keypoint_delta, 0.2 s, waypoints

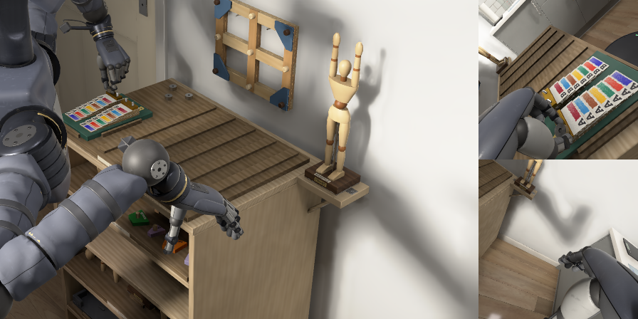R -40 852 1114, 0 100 0, 84 0 55, 96, tips 15 -12 123, 21 106 124, 4 106 125, -13 107 122, -28 104 102. L -329 1034 2039, 0 100 0, -59 0 81, 7, tips 19 -31 124, 15 -62 125, 6 -45 62, -10 -43 56, -22 -41 51. Base. Camera 1109, 2 53 85, 100 -4 0

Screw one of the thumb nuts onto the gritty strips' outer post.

R500500500 L500500500509500497492500505t494486496i503514496m500500500r500500500l500500500 B500500500
